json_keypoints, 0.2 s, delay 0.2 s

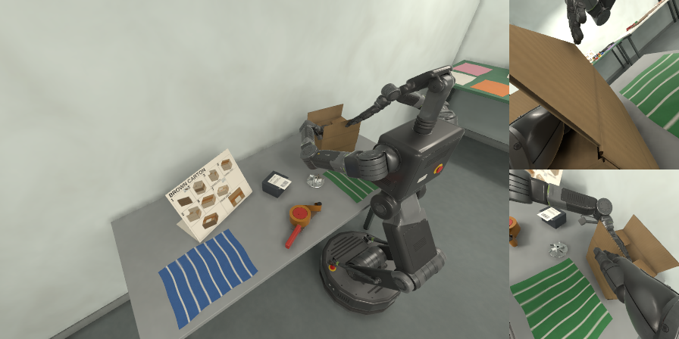R 327 -147 1076, -31 15 -94, 85 49 -21, 30, tips 56 104 75, 27 144 97, 4 153 102, -18 145 97, -40 123 85. L 510 -95 927, -8 -41 -91, 17 89 -42, 30, tips 54 -104 74, 26 -144 97, 4 -153 103, -17 -145 97, -39 -121 88. Base. Camera -389 914 1876, 67 -33 -67, -50 -86 -8
{"right": {"points": [364.8, -164.8, 1188.5, 306.4, -159.6, 1080.9, 348.5, -135.3, 1070.7], "thumb": [55.6, 103.7, 74.6], "index": [26.9, 143.6, 97.2], "middle": [4.3, 153.0, 101.8], "ring": [-17.5, 145.1, 97.4], "little": [-39.7, 122.6, 84.7]}, "left": {"points": [519.3, -45.8, 1036.5, 514.4, -72.7, 917.0, 506.2, -117.1, 937.6], "thumb": [54.1, -103.7, 74.0], "index": [26.3, -143.7, 96.6], "middle": [4.3, -153.0, 102.6], "ring": [-17.4, -144.9, 97.2], "little": [-39.3, -120.8, 88.0]}, "base": [0.0, 0.0, 0.000]}

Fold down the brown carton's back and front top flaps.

{"right": {"points": [361.1, -171.5, 1190.5, 299.4, -167.5, 1084.6, 341.4, -142.6, 1073.0], "thumb": [56.5, 103.0, 74.7], "index": [27.0, 143.3, 97.5], "middle": [3.9, 153.1, 101.8], "ring": [-17.6, 145.0, 97.5], "little": [-39.6, 122.5, 84.7]}, "left": {"points": [514.5, -50.0, 1035.4, 508.0, -75.7, 915.8, 497.6, -120.1, 936.3], "thumb": [55.4, -103.6, 75.0], "middle": [5.2, -151.5, 104.3], "ring": [-17.6, -144.1, 98.0], "little": [-40.3, -122.9, 84.9]}}
